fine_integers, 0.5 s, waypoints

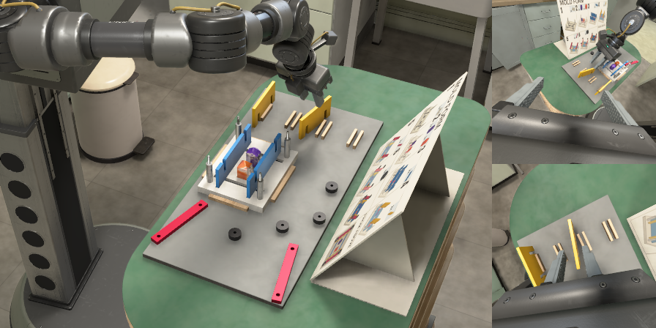R 556 92 110, 14 36 -92, 93 -38 0, 32. L 510 371 294, 43 -68 -59, -85 -53 0, 110. Base. Camera 821 -1314 1246, -21 70 -68, 96 28 -1
55605,9161,11029,-23932,-16057,-4770,3151,51048,37094,29433,21606,-11920,10992,11000,0,0,0

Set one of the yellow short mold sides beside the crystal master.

56191,10813,9838,-24178,-15793,-4930,3151,51036,37035,29460,21599,-11925,10995,11000,10,0,1
